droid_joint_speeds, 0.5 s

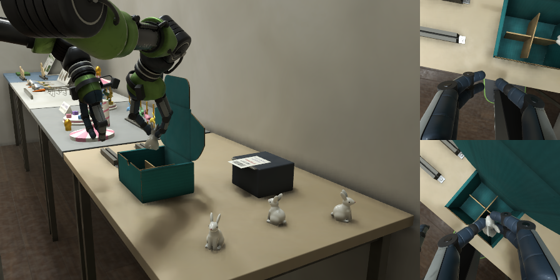R joints -29 -17 104 41 -78 72, 334 -1 159, 27 15 -95, 56 -83 3, 7, tips 0 -14 145, 12 9 147, -12 12 146. L joints -11 -35 113 39 -70 79, 254 131 138, 19 4 -98, -12 -99 -6, 17, tips 0 18 145, 12 -16 147, -12 -16 146. Torso joints 815. Base. Camera -205 -792 382, 65 71 -25, 74 -67 0

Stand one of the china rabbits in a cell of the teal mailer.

[-0.18, 0.12, -0.29, 0.10, 0.55, -0.07, 1.00, 0.000, 0.000, 0.000, 0.000, 0.000, 0.000, 0.000, 0.000, 0.000, 0.00, 0.00, 0.00, 0.00, 0.00, 0.00, 0.86, 0.000, 0.000, 0.000, 0.000, 0.000, 0.000, 0.000, 0.000, 0.000, 0.000, 0.000, 0.000, 0.000]
